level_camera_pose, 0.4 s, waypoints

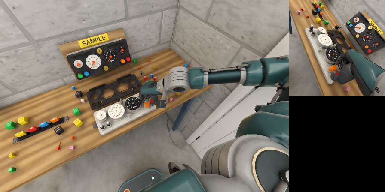R 16 520 327, -1 100 0, -89 -1 45, 20, tips 15 23 124, 16 71 126, 6 43 74, -10 40 66, -22 39 60. Base. Camera 599, 0 82 57, 100 0 0
R504630332499600500411499545020t500500500i500500500m500500500r500500500l500500500 B500500500

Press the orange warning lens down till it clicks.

R508630330500600501411500546019t500501500m499500500l500501500
